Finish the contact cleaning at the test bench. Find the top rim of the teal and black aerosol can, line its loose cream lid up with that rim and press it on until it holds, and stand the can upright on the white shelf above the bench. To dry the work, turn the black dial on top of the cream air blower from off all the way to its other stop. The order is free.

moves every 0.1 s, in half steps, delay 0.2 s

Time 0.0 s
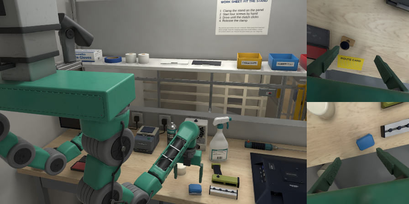C520 R536684491500600500596500471104e477654425 L441684553500600500596500471104e384651484

hold
B504499506
B515497521
B527495539
B536494552
B539494556
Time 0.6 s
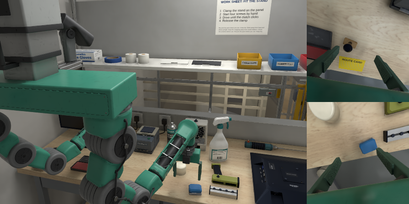C520 R535684503500600500597500476104e479654434 L437684560500600500597500476104e383651488

B534495548
B523496532
hold
hold
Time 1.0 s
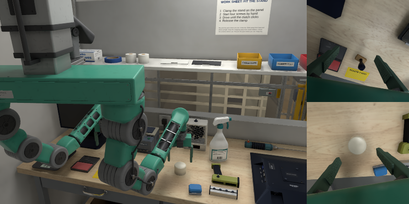C520 R529684534500600500600500490104e484654457 L424684576500600500600500490104e381651497

hold
hold
hold
hold
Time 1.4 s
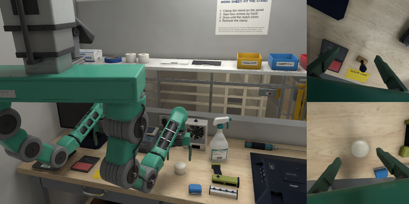C520 R529684533500600500600500490104e484654457 L424684575500600500600500490104e381651497

R501502498504502500500
R502504496510504498500
R503508493517506496500
R504512491526508496500
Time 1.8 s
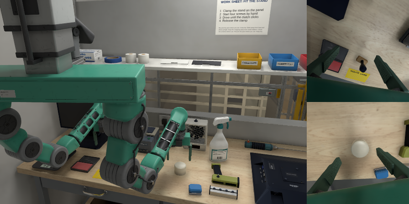C520 R529685533501600503599500489104e483656455 L424684576500600500600500490104e381651497

R505514489530510496500
R505512489530510496500
R505508493523508497500
R503504497514506498500
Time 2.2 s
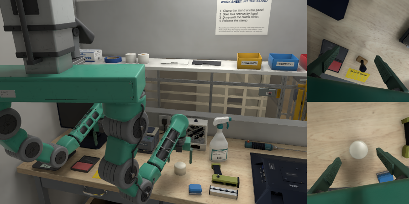C520 R530687531504598520599499483104e479661448 L424684575500600500600500490104e381651497

hold
R500500500
hold
hold
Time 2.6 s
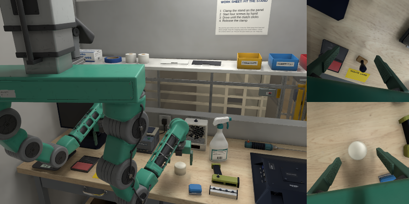C520 R531688530506596528598500480104e475663442 L424684576500600500600500490104e381651497

R501508503502500501496
R502520505502500501490
R502536510
R502548516500500500488
R504550517
R504546515500500500460
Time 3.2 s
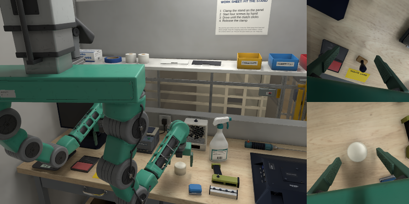C520 R531692531506596529598500480104e475664441 L424684575500600500600500490104e381651497

R502534510500500500460
R501526507500500500463
hold
hold
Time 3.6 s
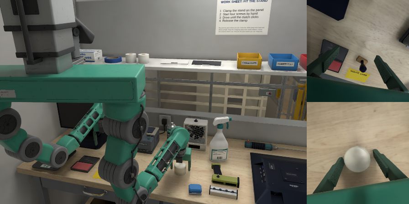C520 R532702534506596529598500480075e475665442 L424684576500600500600500490104e381651497

R500500500
hold
R500498500
R500488500
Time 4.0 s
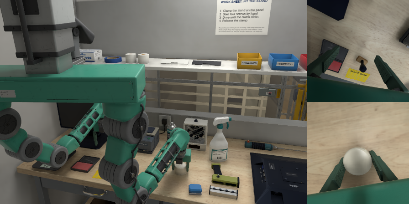C520 R532703535506596529598500480065e475665442 L424684576500600500600500490104e381651497

R501474503
R500450511500502500500
R498430523
R498422545500506500500
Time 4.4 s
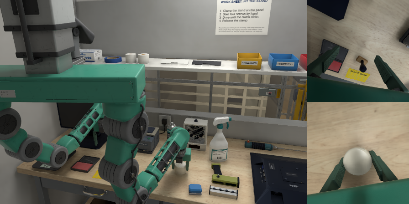C520 R532700535506596529598500480064e475665442 L424684575500600500600500490104e381651497

R495426566500510500500
R492432582500514500500
R492438588500514500500
R493442591500514500500
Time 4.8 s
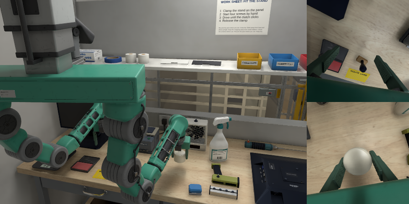C520 R531685543507596529597500476064e481662451 L424684575500600500600500490104e381651497

R493442591500514500500
R493442591500514500500
R493442591502514501500
R492448593502512501500
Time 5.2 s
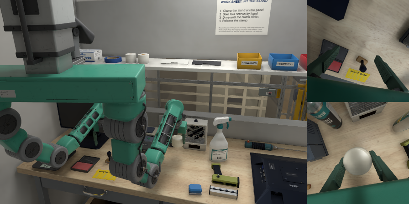C520 R530673562510596527594500465064e488656469 L424684576500600500600500490104e381651497

R492456597501510498500
R491468601501508498500
R490478603
R492492597503502499500
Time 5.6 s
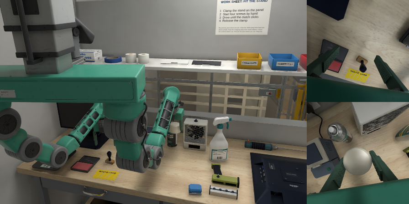C520 R528662582512596526590500457064e492646487 L424684575500600500600500490104e381651497

R493498586503502499500
R495504561
R496504540
R499504517
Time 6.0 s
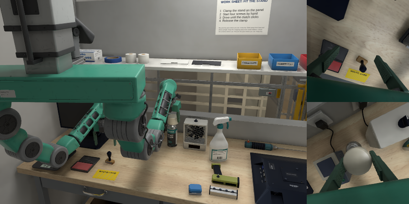C520 R526659601514596525589500454064e493634501 L424684576500600500600500490104e381651497

R500502504
hold
hold
hold
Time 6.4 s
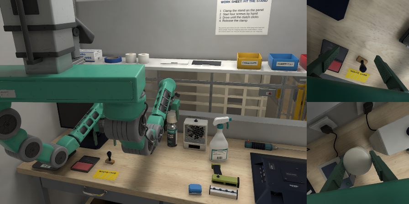C520 R526660607514595526589500454064e493631504 L424684575500600500600500490104e381651497

hold
hold
R502502501
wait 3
R500502500
R500506500
R500510500
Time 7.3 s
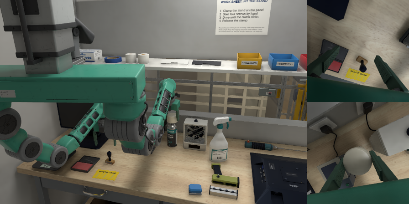C520 R526660607514595526589500454064e493631504 L424684576500600500600500490104e381651497

R500512500
R500514500
R500514500
R500512500
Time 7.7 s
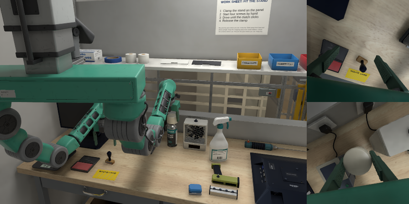C520 R526662607514595526589500454064e493632504 L424684576500600500600500490104e381651497

R500512500
R500512500
R500512500
R500512500
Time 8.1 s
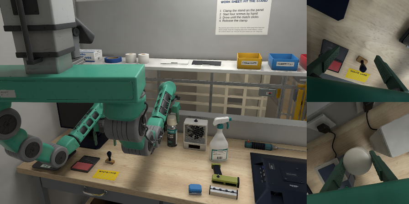C520 R526665607514595526589500454064e493633503 L424684576500600500600500490104e381651497

R500512500
R500510500
R500510500
R500512500
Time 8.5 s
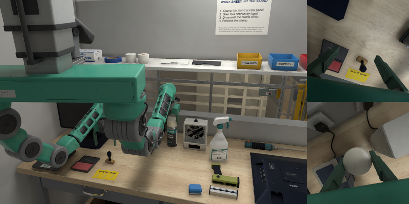C520 R526667607514596526589500454064e493634503 L424684575500600500600500490104e381651497

R500512500
R500512500
R500512500
R500512500
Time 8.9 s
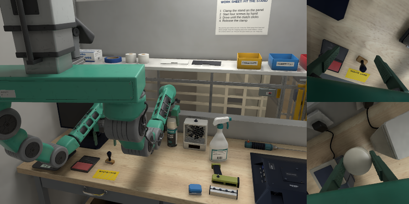C520 R526669607514595526589500454064e492635503 L424684575500600500600500490104e381651497

R501518498
R501522498
R499528497
R499532497
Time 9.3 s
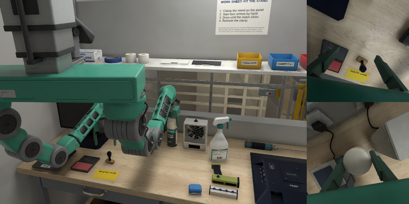C520 R526670607514595527589500454064e492635502 L424684576500600500600500490104e381651497

R501500498
hold
R501500498
hold
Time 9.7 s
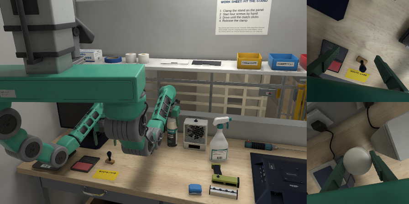C520 R526670607513596526589500454064e492635503 L424684576500600500600500490104e381651497

hold
hold
R501498498
R501494498
hold
